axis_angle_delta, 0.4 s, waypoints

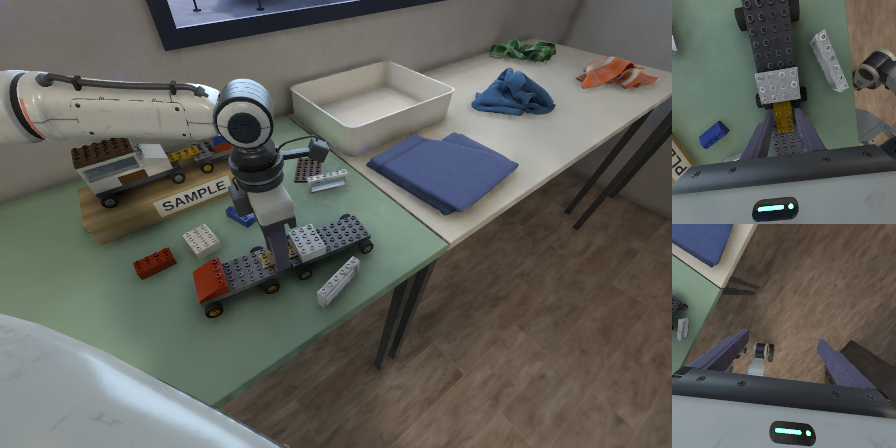R 510 -290 308, 0 0 -100, -4 -100 0, 128. L 401 259 44, 0 0 -100, -63 -77 0, 41. Base. Head 24 46. Camera 143 32 464, 63 28 -73, 40 -92 0

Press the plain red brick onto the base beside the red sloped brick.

right position: 0.0 0.0 0.0
left position: -0.8 0.9 3.6; rotation: -0.04 0.02 -1.00 4.1; gripper: 8.1
base: 0.0 0.0 0.0
